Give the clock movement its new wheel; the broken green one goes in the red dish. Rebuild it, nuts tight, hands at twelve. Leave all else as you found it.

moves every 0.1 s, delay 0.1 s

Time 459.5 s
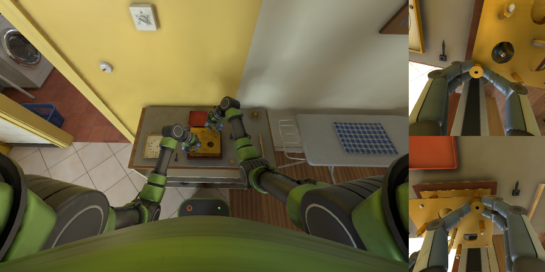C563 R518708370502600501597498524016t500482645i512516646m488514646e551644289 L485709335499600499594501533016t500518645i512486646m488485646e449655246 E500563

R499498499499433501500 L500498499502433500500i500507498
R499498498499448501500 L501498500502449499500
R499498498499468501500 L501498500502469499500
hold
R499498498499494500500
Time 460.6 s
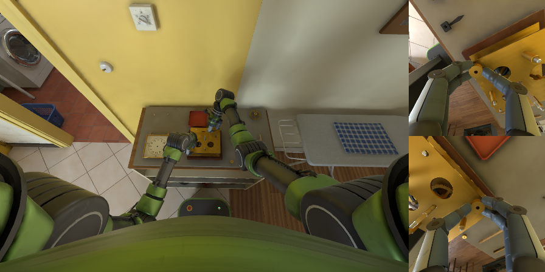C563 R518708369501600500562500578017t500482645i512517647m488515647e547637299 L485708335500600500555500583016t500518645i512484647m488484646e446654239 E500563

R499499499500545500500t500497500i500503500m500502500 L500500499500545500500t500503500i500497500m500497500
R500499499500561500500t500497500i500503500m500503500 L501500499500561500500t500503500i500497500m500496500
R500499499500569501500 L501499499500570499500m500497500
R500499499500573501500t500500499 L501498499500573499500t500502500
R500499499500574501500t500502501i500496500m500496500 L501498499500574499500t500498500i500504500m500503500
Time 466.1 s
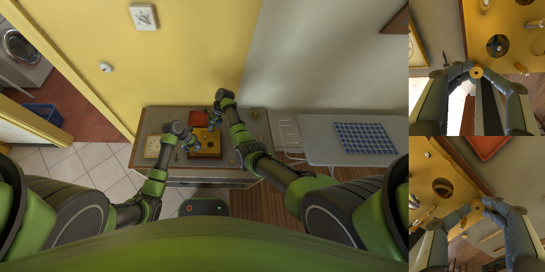C563 R518707369500600500562500579016t500482644i512516646m488515646e547637299 L485709335499600499600501505016t500518644i512487646m488483646e449654248 E500563

L500498499501428499500
L501498499502434499500t500492497i500506498m500508497
L501498499502452499500t500496499i500502499m500503499
L501498500502474499500t500501500i500499500m500499500
L501499499502505499500t500502500i500498500m500498500
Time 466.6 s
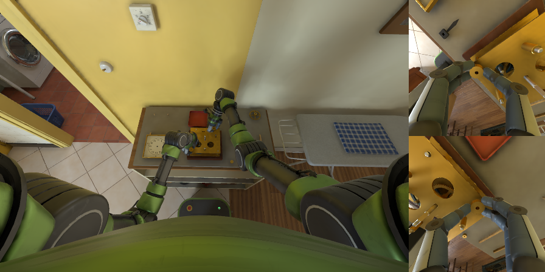C563 R518707369500600500562500579016t500482644i512516646m488515646e547637299 L484708335499600499561501579017t500519645i512486646m488483646e446654240 E500563

L501499499501533500500t500503500i500497500m500497500
L501499499500555500500t500503500i500497500m500497500
L502499500500567500500
L502499500501573499500
L501498500501575498500t500501501m500501500
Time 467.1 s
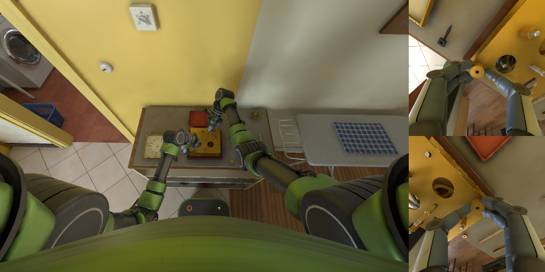C563 R518707369500600500562500579016t500482644i512516646m488515646e547637300 L484709335498600499593502537024t500523645i512482646m488479647e449655246 E500563

L501498499500572498500t500496501i500504500m500505500
L500498499500566499500
L501499499499550499500t500495500m500505500
L501499499499528499500t500498500i500501500m500501500
L501499499499497500500t500495498i500503499m500502499
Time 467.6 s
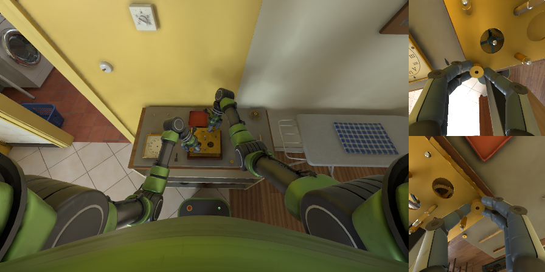C563 R518707369500600500562500579016t500482644i512516646m488515646e547637299 L485708335500600501590501456018t500520646i512484647m488484647e451654257 E500563

L500499499500466500500t500493497i500506498m500505498
L500499499500444500500
L500499499500432500500t500493498i500506498m500507498
L500499499501427500500t500492498i500506498
L500499499501425500500t500491497i500507498m500507498
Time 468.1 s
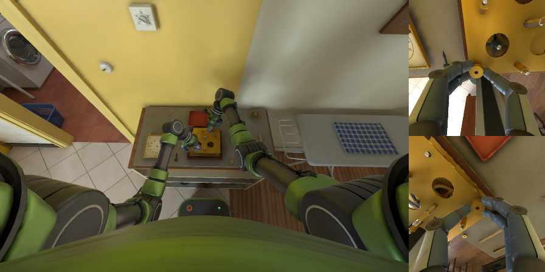C563 R518707369500600500562500579016t500482644i512516646m488515646e547637299 L485708335499600499600501503016t500518645i512486646m488485646e449654249 E500563

L500499500501428499500t500490496i500508497m500507497
L500498500502433499500m500508497
L501498500502449499500
L501498500502469499500
hold
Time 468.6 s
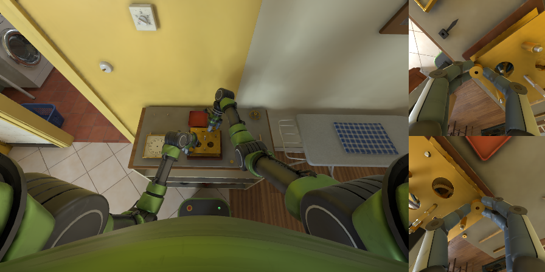C563 R518707369500600500562500579016t500482644i512516646m488515646e547637300 L484708335500600499561501580015t500518645i512486646m488485646e446654240 E500563

L501498500501495500500
hold
hold
hold
hold
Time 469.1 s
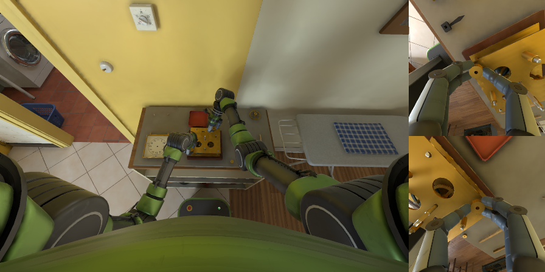C563 R518707369500600500562500579016t500482644i512516646m488515646e547637300 L485708336500600500554500584015t500517645i512486646m488485646e446654239 E500563

R501493499 L501498499501502500500t500493498i500506498m500506498
R501488499 L501498499500507500500t500498499i500502499m500502499
R501488499 L501499499500525500500t500501500i500499500m500499500
R501492498 L501499499500545500500t500502500i500498500m500498500
L501499499500561500500t500503500i500497500m500497500
L501499499500570500500t500503500i500497500m500496500
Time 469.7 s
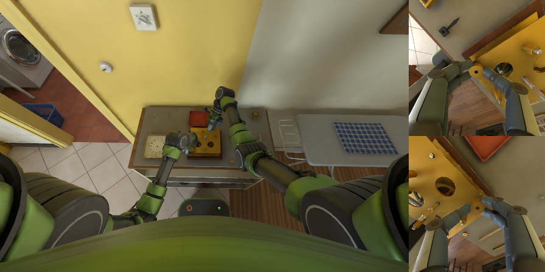C563 R518704369500600500562500579016t500482644i512516646m488515646e547638299 L485708335499600499576501565020t500520645i512483647m488483646e447654242 E500563

L501499499500573499500t500503500
L500499499500574498500t500498500i500504500m500503500
L501498499500571498500t500496500
L500498499500564498500m500505500
L501498499500544499500t500501500i500501499m500499500
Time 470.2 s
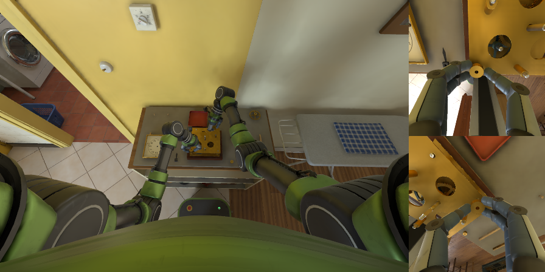C563 R518704369500600500562500579016t500482644i512516646m488515646e547638299 L485708335499600500596501473020t500520645i512484647m488483646e451654256 E500563

L501499499499520499500t500497499i500505498m500502499
L501499499500487500500t500493497i500508497m500505498
L500499499500459500500t500490496i500508497m500508497
L500499499500439500500
L500499499500429500500i500507498
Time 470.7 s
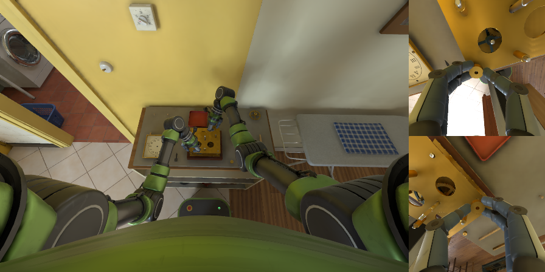C563 R518704369500600500562500579016t500482644i512516646m488515646e547638298 L485708335500600500596500471016t500518644i512486646m488484646e450654253 E500563

L500499499500426500500
L500499499501425500500
L500499499501429499500
L501498499502436499500t500493498i500505498m500505498
L501498500502456499500t500497499i500502499m500502499
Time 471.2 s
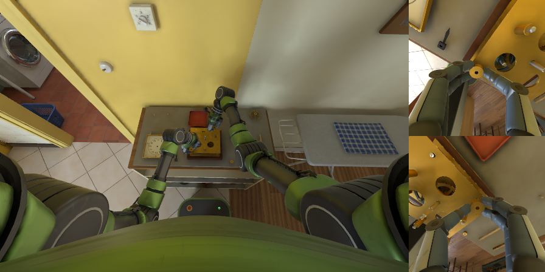C563 R518704369500600500562500579016t500482644i512516646m488515646e547638299 L484708335499600498577502563015t500518644i512487646m488485646e447654241 E500563

L501498500502479499500t500501500i500499500m500499500
L501499499501511499500t500502500i500498500m500498500
R500499499 L501499499501539500500t500503500i500497500m500497500
L501499499500559500500
L501499499501569500500
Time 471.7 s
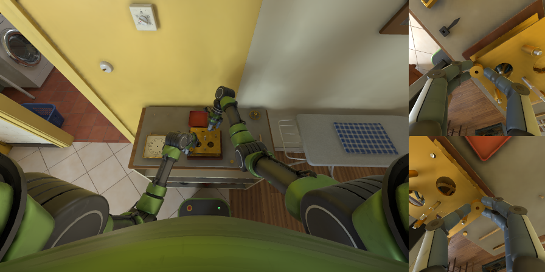C563 R518704369500600500562500579016t500482644i512516646m488515646e547638299 L485708335500600499569501572020t500521644i512484646m488482646e447654240 E500563

L501499500501573499500
L501499500501575498500t500500501i500502500m500501501
L501498500500571498500t500498501i500503500m500503501
Rt500507498i500492497 L501498499499565499500t500497501m500504500
L501498498499546499500t500496500m500505500
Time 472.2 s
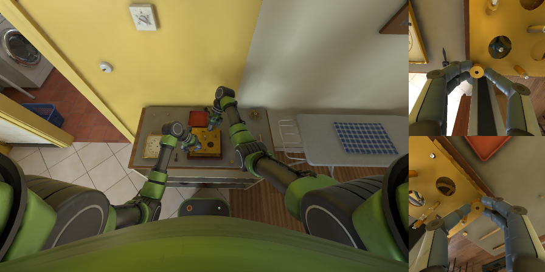C563 R518704369500600500562500579016t500482644i512516646m488515646e547638299 L485708335499600501597501475021t500521645i512484646m488482647e451654256 E500563

L501499498499523500500t500499500i500501500m500501500
L501499499500490500500t500496499i500504499m500503499
L500499499500461500500t500493497i500507497m500505497
L500499499500440500500m500505498
L500499499500430500500t500493498i500508498m500507498
